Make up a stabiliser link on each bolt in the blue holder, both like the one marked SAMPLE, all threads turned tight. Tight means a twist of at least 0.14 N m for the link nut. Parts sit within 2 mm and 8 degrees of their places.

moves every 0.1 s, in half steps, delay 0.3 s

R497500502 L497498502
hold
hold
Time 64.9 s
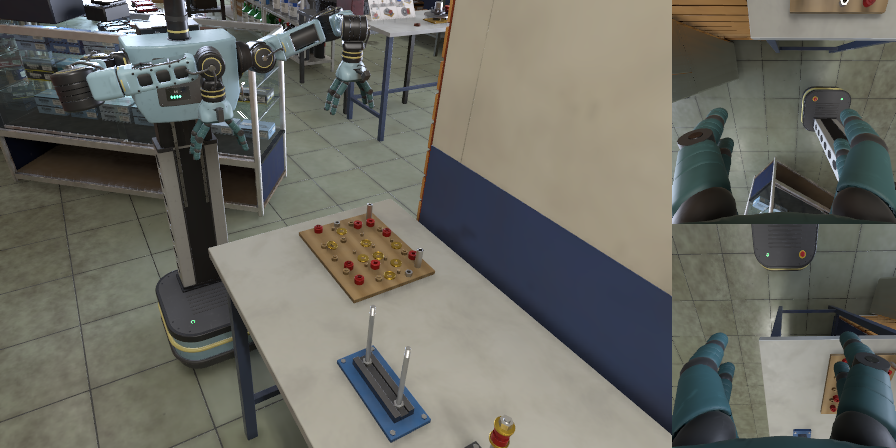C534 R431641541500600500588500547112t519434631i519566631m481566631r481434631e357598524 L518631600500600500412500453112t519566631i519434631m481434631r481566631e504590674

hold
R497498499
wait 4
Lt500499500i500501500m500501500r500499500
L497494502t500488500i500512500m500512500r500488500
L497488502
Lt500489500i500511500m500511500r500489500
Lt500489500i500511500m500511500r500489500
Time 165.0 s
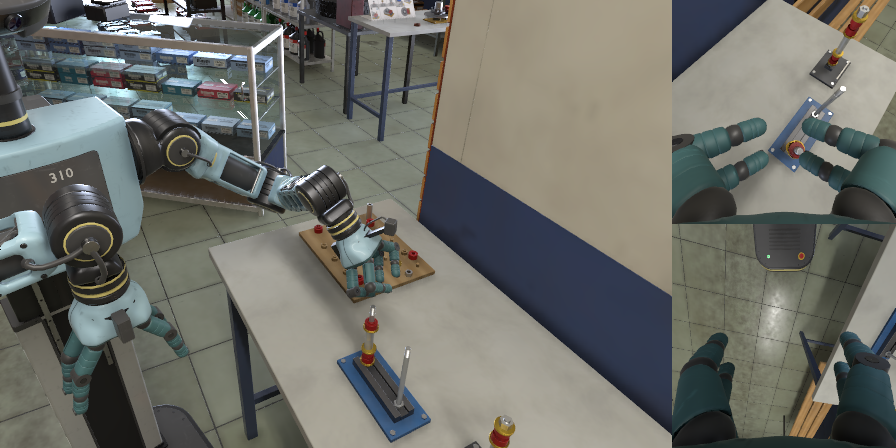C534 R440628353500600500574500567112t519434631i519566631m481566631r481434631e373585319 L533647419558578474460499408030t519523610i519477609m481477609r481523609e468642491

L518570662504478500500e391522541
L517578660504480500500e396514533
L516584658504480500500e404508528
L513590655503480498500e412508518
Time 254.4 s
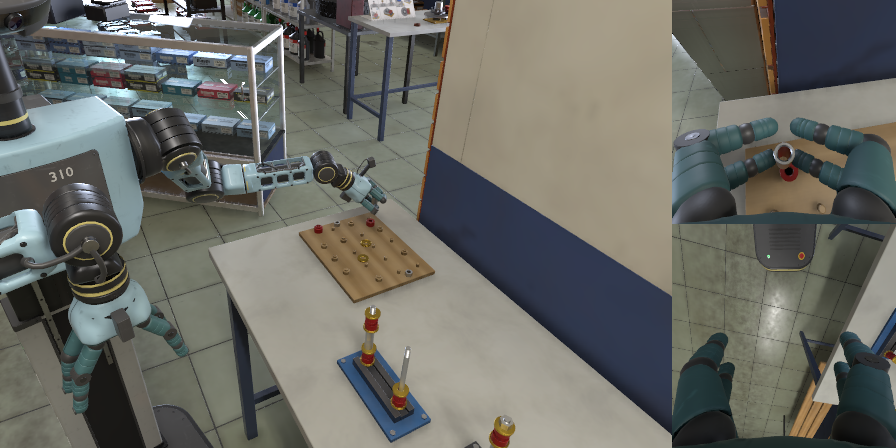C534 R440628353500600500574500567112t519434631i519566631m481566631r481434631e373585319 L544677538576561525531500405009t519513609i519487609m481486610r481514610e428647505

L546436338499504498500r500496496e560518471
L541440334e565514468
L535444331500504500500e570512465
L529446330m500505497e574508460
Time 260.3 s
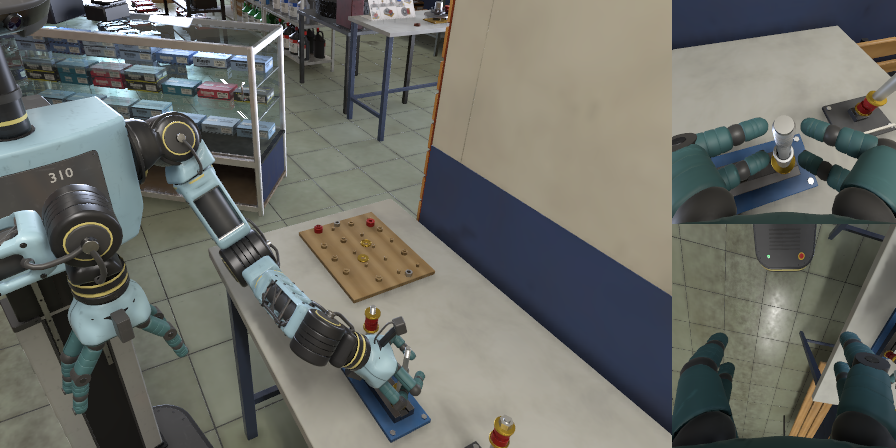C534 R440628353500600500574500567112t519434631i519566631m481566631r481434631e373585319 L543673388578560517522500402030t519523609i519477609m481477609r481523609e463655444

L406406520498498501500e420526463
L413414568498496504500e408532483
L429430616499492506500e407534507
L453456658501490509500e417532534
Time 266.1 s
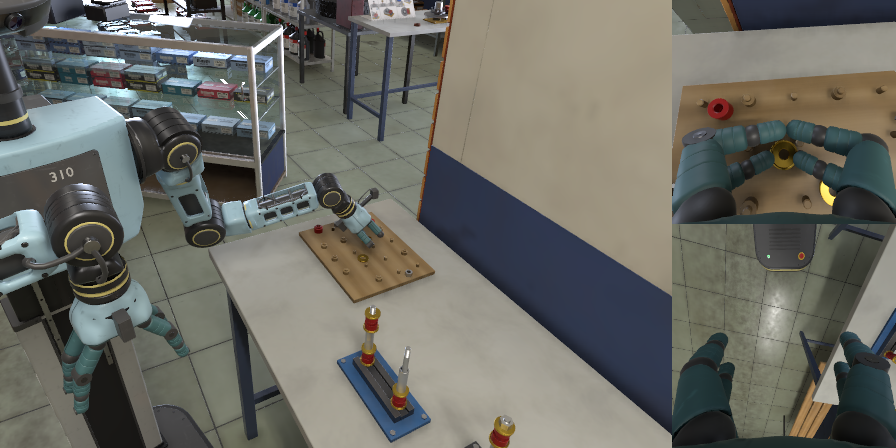C534 R440628353500600500574500567112t519434631i519566631m481566631r481434631e373585319 L536691517558578525539500408000t519509605i519494604m481483609r481517609e431661483

L566430358500508500500e578498469
L563434346500510500500e581496463
L559436339499510498500e582492457
L549438336499512498500e579490452
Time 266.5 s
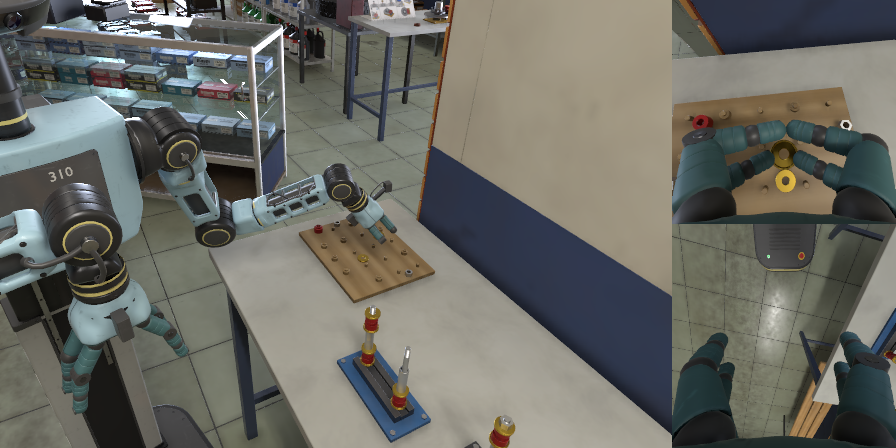C534 R440628353500600500574500567112t519434631i519566631m481566631r481434631e373585319 L543679503558578523536500407000t519509605i519494604m481483609r481517609e438661482

L542440331499512498500e576486444
L531442329497512499500e572484438
L522442327499512498500e569480433
L511446324499512498500e560480426
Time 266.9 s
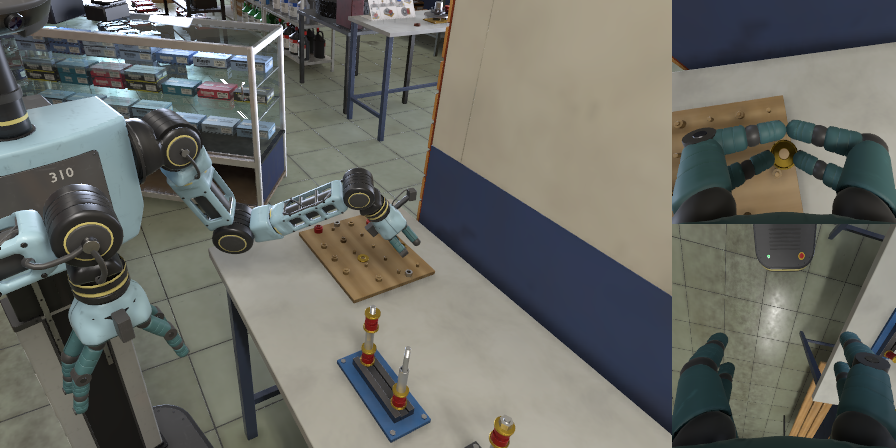C534 R440628353500600500574500567112t519434631i519566631m481566631r481434631e373585319 L553670477560578520532500405000t519509605i519494604m481483609r481517609e450660476

L503448323500512500500e554478421
L493450322497512499500e548476415
L483452321497512499500e540474410
L472456321497512499500e529474408
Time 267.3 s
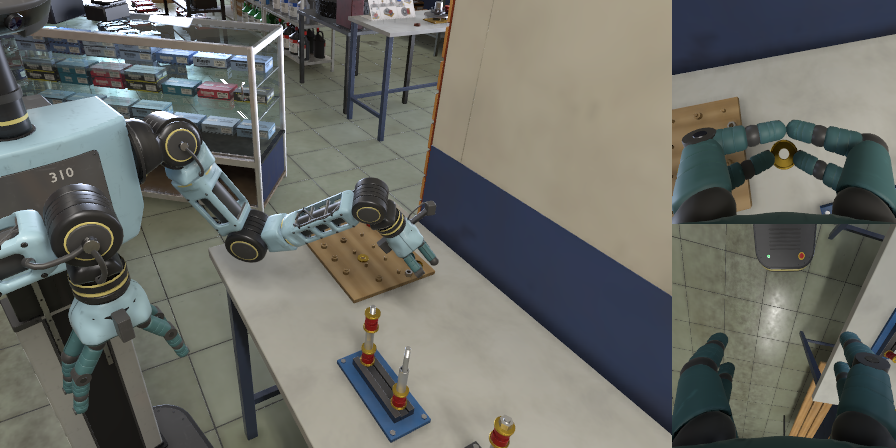C534 R440628353500600500574500567112t519434631i519566631m481566631r481434631e373585319 L557660446561578516525501403000t519509605i519494604m481483609r481517609e463657463

L462460325500512500500e521472406
L455464332500512500500e512474407
L451470344499510498500e504474412
L452478365497510499500
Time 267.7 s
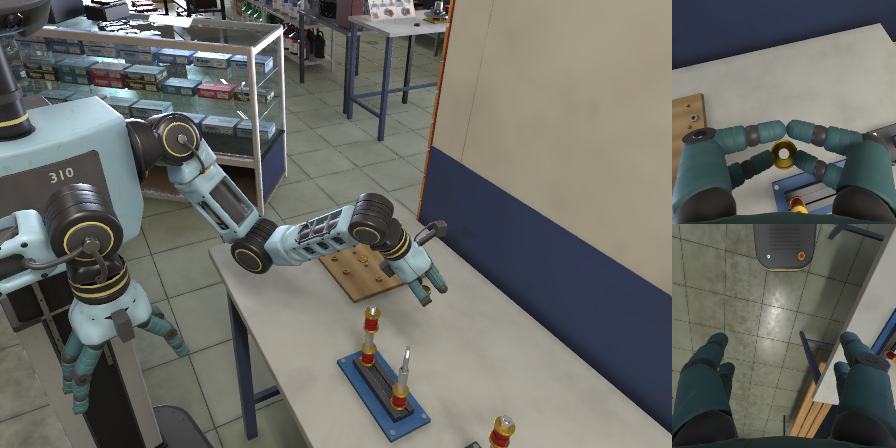C534 R440628353500600500574500567112t519434631i519566631m481566631r481434631e373585319 L554654418561578513520500402000t519509605i519494604m481483609r481517609e468653449

L454488387497508499500
L463498417
L472506442
L482508469500504500500
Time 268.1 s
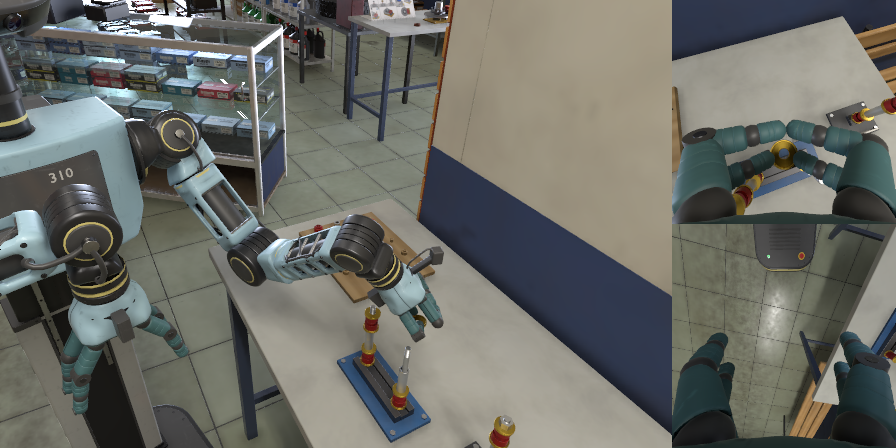C534 R440628353500600500574500567112t519434631i519566631m481566631r481434631e373585319 L548650397562578510515500401000t519509605i519494604m481483609r481517609e469650439

hold
L495502496500502500500
L497500499
hold
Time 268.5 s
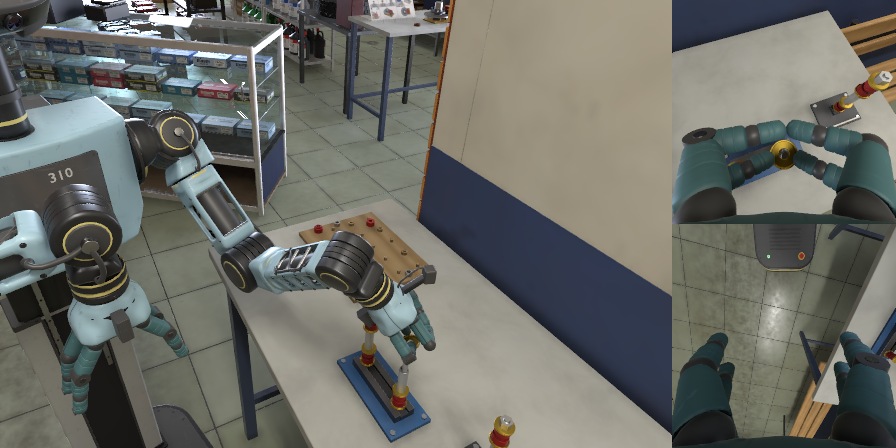C534 R440628353500600500574500567112t519434631i519566631m481566631r481434631e373585319 L544651388562578508513500401000t519509605i519494604m481483609r481517609e467649433

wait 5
L497502502
L494506502
L494510502
L496510500
L498510501
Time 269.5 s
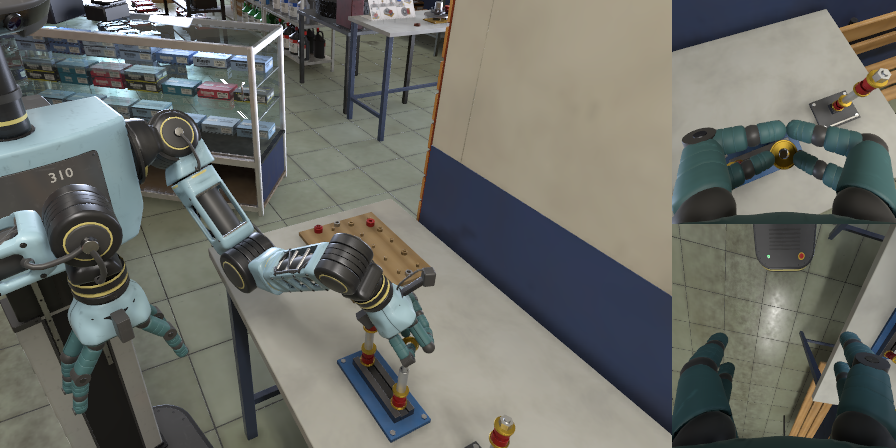C534 R440628353500600500574500567112t519434631i519566631m481566631r481434631e373585319 L544651388562578508513500401000t519509605i519494604m481483609r481517609e467649433

L498510501
L498516501
L497522502
L497532502
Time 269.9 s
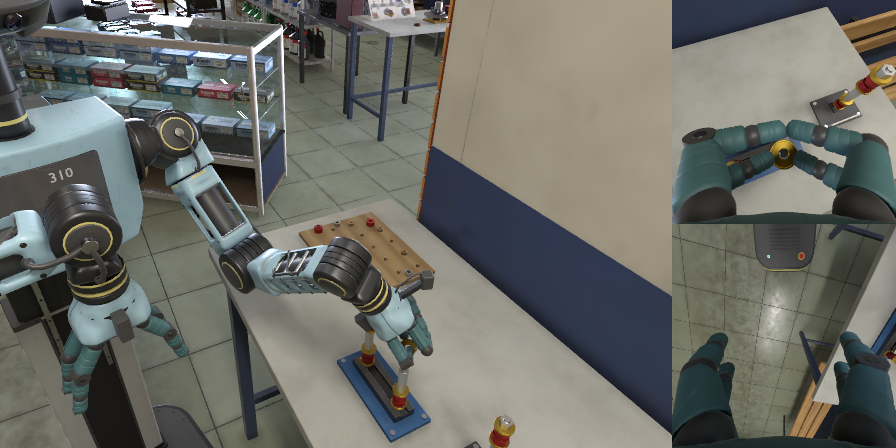C534 R440628353500600500574500567112t519434631i519566631m481566631r481434631e373585319 L544653388562578508513500401000t519509605i519494604m481483609r481517609e466649433

L497542502
L497548499
L497550499e491512513
L497542499
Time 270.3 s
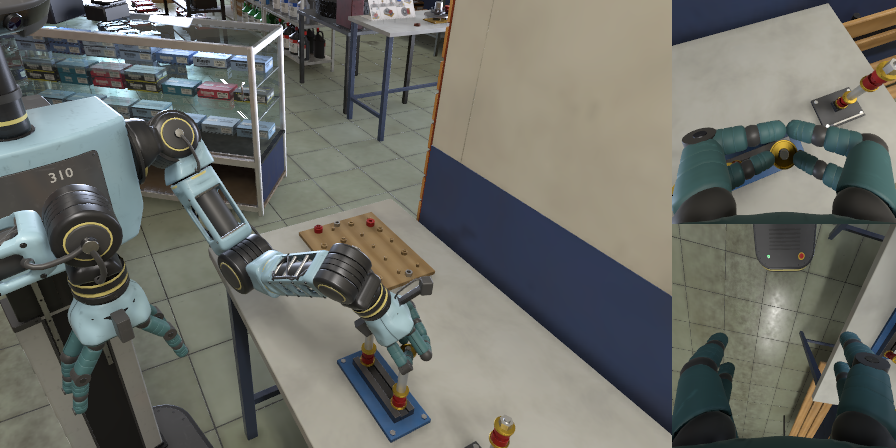C534 R440628353500600500574500567112t519434631i519566631m481566631r481434631e373585319 L544658388562578508513500401000t519509605i519494604m481483609r481517609e464651434

L498530501
L497518502t500504501i500495502m500507495r500493495
Lt500511504i500487505m500498499r500501499
Lt500515505i500482506m500492501r500508501
